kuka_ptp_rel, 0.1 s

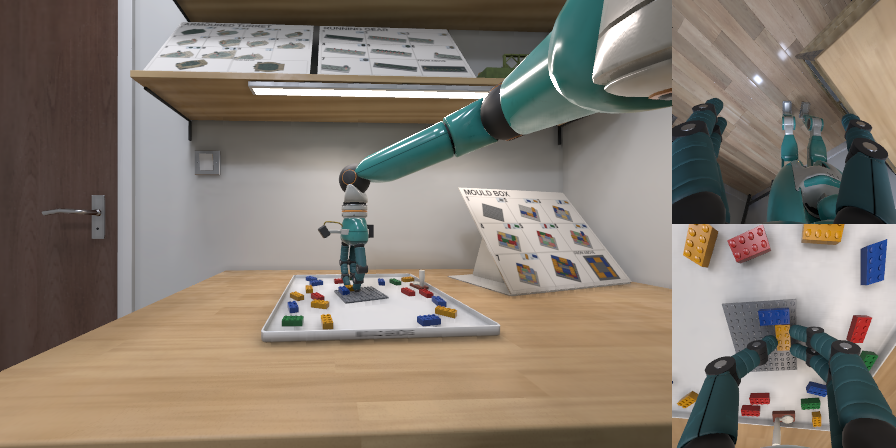R joints 121 99 -108 96 104 -72 48, 486 -462 28, 1 0 -100, 87 -49 1, 12, tips 0 -16 146, 12 14 147, -12 14 147. L joints 138 69 -84 103 -63 95 -26, 470 156 219, 0 0 -100, 0 -100 0, 126, tips 0 75 145, 12 -74 147, -12 -74 147. Torso joints 383. Base. Head -46 0. Camera 158 -65 160, 70 -72 0, -72 -70 0

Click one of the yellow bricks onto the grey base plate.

R: GRIP(0.0)
R: SET_thumb({thumb_x 0.0, thumb_y -1.2, thumb_z 0.4})
R: SET_middle({middle_x 0.0, middle_y 1.2, middle_z -0.1})
